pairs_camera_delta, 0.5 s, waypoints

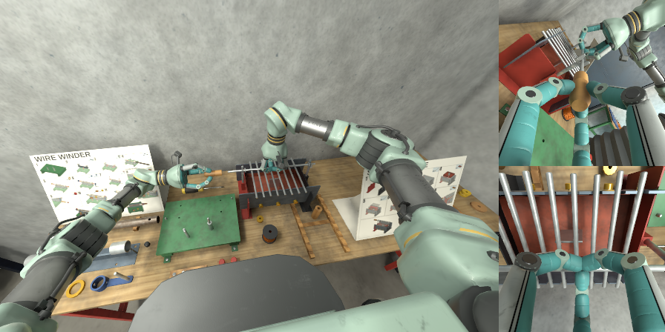R 90 16 695, 0 69 72, -92 -28 27, 1, tips 0 -6 131, 5 3 132, -12 7 131. L -158 30 671, 99 -9 11, 1 -70 -72, 17, tips 0 14 145, 15 -9 145, -15 -9 145. Base. Camera 1522, 0 -69 -72

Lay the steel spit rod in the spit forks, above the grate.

R: position x=+0 y=+0 z=+0 grip=+17 thumb thumb_x=+0 thumb_y=+19 thumb_z=-17 index index_x=-25 index_y=-15 index_z=-30 middle middle_x=+25 middle_y=-15 middle_z=-25 | L: position x=+21 y=-2 z=+1 rotation rx=+0.0 ry=+0.6 rz=+0.0 grip=+14 thumb thumb_x=+0 thumb_y=-27 thumb_z=-17 index index_x=-42 index_y=+21 index_z=-41 middle middle_x=+41 middle_y=+21 middle_z=-40 | base forward=+0 left=+0 turn_left=+0.0
